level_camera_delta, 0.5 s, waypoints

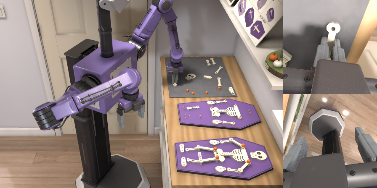R -51 860 997, 0 100 0, -78 0 -63, 94. L 206 1126 1687, 0 100 0, -100 0 2, 11. Base. Camera 1146, -1 59 81, 100 1 0

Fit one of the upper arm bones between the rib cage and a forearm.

R500500500 L507472494500497500489 B500500500
